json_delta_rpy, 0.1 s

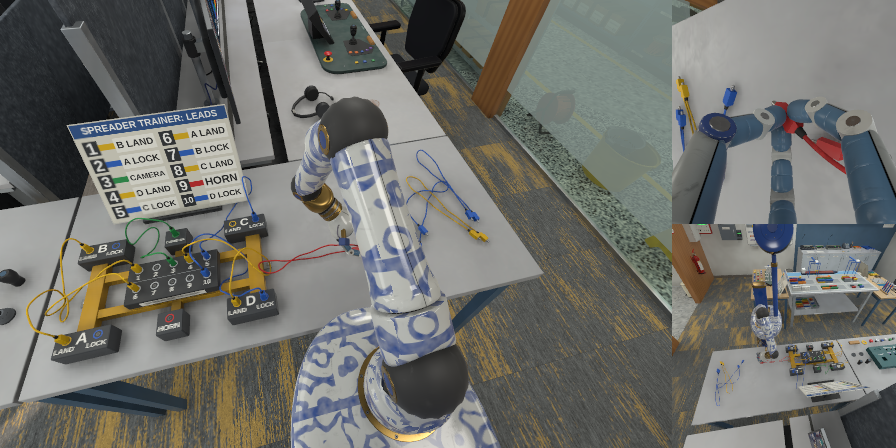R 415 -56 861, -40 -58 -71, 40 59 -70, 6, tips 0 -7 145, 12 5 145, -12 4 146. Base. Camera 11 134 1585, 56 -13 -81, -23 -97 0

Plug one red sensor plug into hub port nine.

{"arm": {"position": {"x": -0.1, "y": 0.0, "z": 0.8}, "grip": 0.00}}
